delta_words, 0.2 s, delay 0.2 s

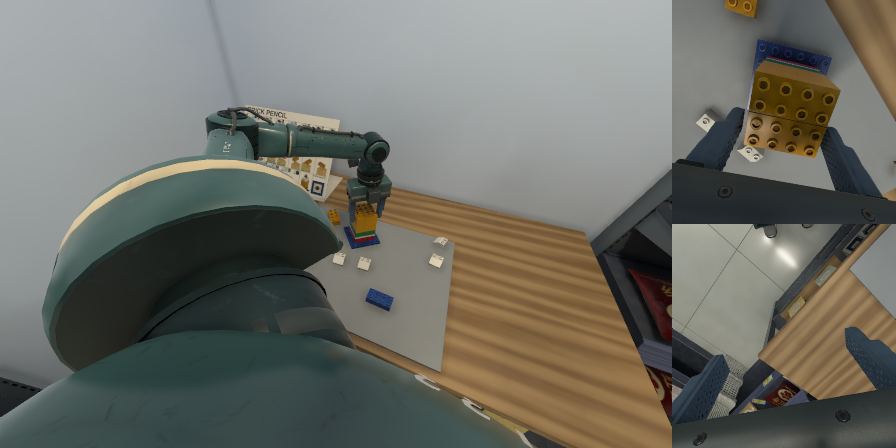R 326 184 -14, 0 100 0, -50 0 87, 110. L 87 459 524, 0 100 0, 97 0 25, 73. Base. Head 60 43. Camera 571, 0 69 73, 100 0 0

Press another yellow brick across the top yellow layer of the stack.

R right 0 L up 11 tipaway 0 close 3 B500500500 E499500
